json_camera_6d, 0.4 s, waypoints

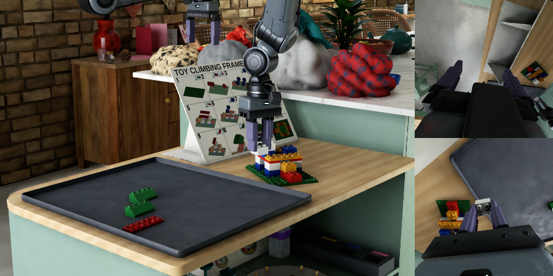R 127 17 1691, 0 97 23, -87 12 -48, 31. L -14 -312 2202, 0 97 24, 74 16 -66, 94. Base. Camera 540, 0 -97 -24
{"right": {"position": [0.127, 0.017, 1.691], "rotation": [0.496, 0.202, -0.845, -0.869, 0.119, -0.481], "gripper": 0.031}, "left": {"position": [-0.014, -0.312, 2.202], "rotation": [0.676, -0.177, 0.716, 0.737, 0.156, -0.657], "gripper": 0.094}, "base": [0.000, 0.000, 0.000]}

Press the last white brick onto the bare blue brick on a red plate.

{"right": {"position": [0.194, -0.020, 1.815], "rotation": [0.379, 0.209, -0.901, -0.925, 0.092, -0.368], "gripper": 0.021}, "left": {"position": [-0.014, -0.312, 2.202], "rotation": [0.676, -0.177, 0.716, 0.737, 0.155, -0.658], "gripper": 0.094}, "base": [0.000, 0.000, 0.000]}
